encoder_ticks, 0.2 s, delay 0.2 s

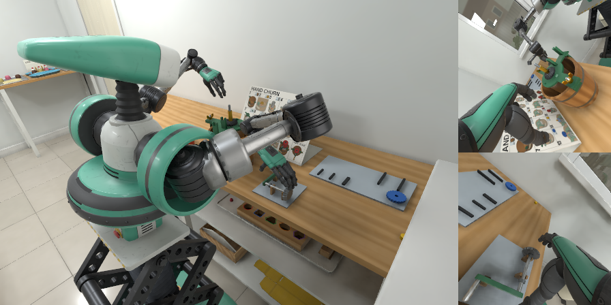R joints 115 29 -121 106 88 -100 166, 453 -173 85, 0 0 -100, -5 -100 0, 96, tips 15 -27 114, 21 121 114, 4 121 116, -13 122 112, -28 117 92. L joints 90 30 -25 35 89 -111 -100, 627 285 277, 23 -29 -93, 27 94 -22, 76, tips 16 -1 124, 24 -93 126, 6 -92 125, -10 -40 66, -21 -39 60. Torso joints 206. Base. Camera -188 -598 669, 59 62 -52, 68 -73 -9
3361,2377,672,3252,3052,908,3932,96,15,-27,114,21,121,114,4,121,116,-13,122,112,-28,117,92,3070,2385,1762,2445,3060,789,909,76,16,-1,124,24,-93,126,6,-92,125,-10,-40,66,-21,-39,60,206,0,0,2048

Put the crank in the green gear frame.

3318,2363,656,3231,3020,935,3944,96,15,-28,114,21,121,114,4,121,116,-13,122,112,-28,118,91,3070,2386,1762,2445,3061,789,909,76,16,-1,125,24,-93,126,6,-93,125,-10,-40,66,-21,-39,60,206,0,0,2048
